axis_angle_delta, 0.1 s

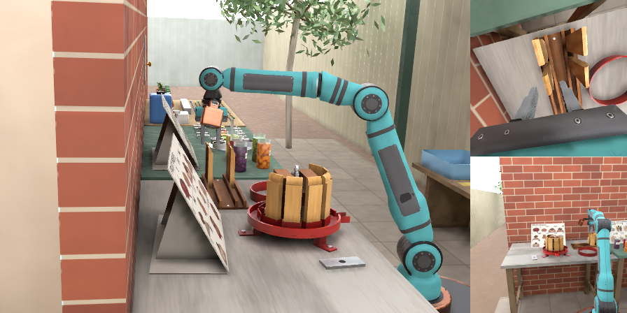R 807 -226 180, 0 0 -100, -100 8 0, 42. Camera 1168 1720 594, -22 -95 -23, -98 22 4

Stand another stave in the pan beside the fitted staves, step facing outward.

position: 0.0 0.0 -0.6
